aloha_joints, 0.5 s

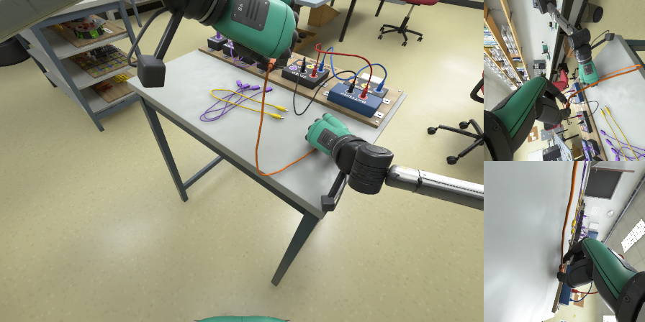R joints 67 64 -82 124 -2 -57 21, 563 -222 10, 65 -53 -55, 66 75 6, 9, tips 12 30 124, 15 64 126, 6 44 74, -10 40 66, -21 39 60. L joints 99 39 -71 110 89 -52 -53, 515 -48 228, 68 -24 -69, 35 94 2, 0, tips 13 -36 124, 16 -58 127, 6 -45 63, -10 -43 56, -22 -42 51. Torso joints 198. Base. Head 0 40. Camera 161 0 400, 64 0 -77, 0 -100 0
[1.730, 0.674, -1.239, 1.925, 1.556, -0.909, -0.929, 0.00, 0.013, -0.036, 0.124, 0.016, -0.058, 0.127, 0.006, -0.045, 0.063, -0.010, -0.043, 0.056, -0.022, -0.042, 0.051, 1.174, 1.118, -1.425, 2.158, -0.035, -1.001, 0.360, 0.10, 0.012, 0.030, 0.124, 0.015, 0.064, 0.126, 0.006, 0.044, 0.074, -0.010, 0.040, 0.066, -0.021, 0.039, 0.060, 0.198, 0.000, 0.000, 0.000, 0.000, 0.697]

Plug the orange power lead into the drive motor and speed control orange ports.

[1.731, 0.671, -1.239, 1.922, 1.557, -0.910, -0.929, 0.00, 0.015, -0.046, 0.121, 0.017, -0.047, 0.124, 0.006, -0.045, 0.063, -0.010, -0.043, 0.056, -0.021, -0.042, 0.051, 1.173, 1.121, -1.426, 2.153, -0.029, -0.996, 0.361, 0.00, 0.015, 0.040, 0.125, 0.016, 0.052, 0.126, 0.006, 0.044, 0.074, -0.010, 0.040, 0.066, -0.021, 0.040, 0.060, 0.198, 0.000, 0.000, 0.000, 0.003, 0.695]
